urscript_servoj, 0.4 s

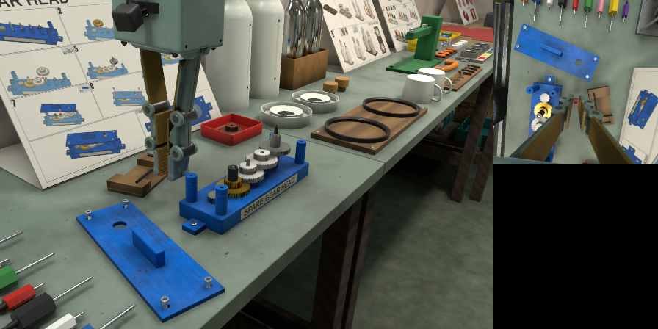R joints -23 66 76 0 37 -68, 893 369 62, 1 0 -100, 100 2 1, 14. Torso joints 233. Base. Camera 464 774 331, 53 -73 -42, -80 -60 4
servoj([-0.4052, 1.1511, 1.3349, -0.0043, 0.6420, -1.1818])
rq_move(235)
set_torso([0.233])
set_base([0.000, 0.000, 0.0000])

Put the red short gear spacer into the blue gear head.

servoj([-0.3856, 1.0696, 1.4686, -0.0033, 0.6013, -1.2021])
rq_move(242)
set_base([0.000, 0.000, 0.0001])
